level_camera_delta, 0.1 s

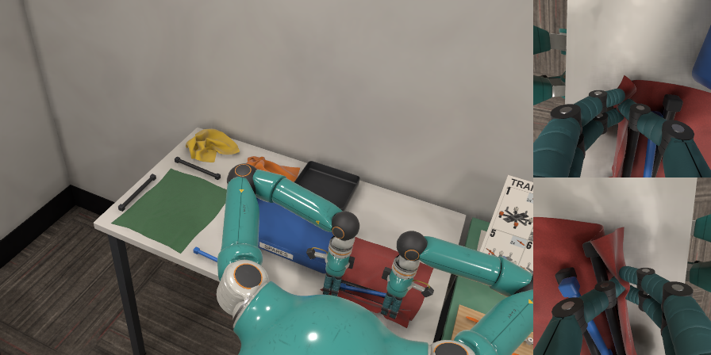R 385 1125 829, -3 100 -6, -46 -7 -88, 0, tips 0 -4 146, 12 5 147, -12 7 147. L 233 1123 890, -2 100 -5, 31 5 95, 0, tips 0 5 146, 12 -5 147, -12 -5 147. Base. Camera 1163, 3 64 77, 100 -5 0

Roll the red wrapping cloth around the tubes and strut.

R503494505497499501500t500527483i500479488m500477488 L503494505496503501500t500472483i500521488m500521489
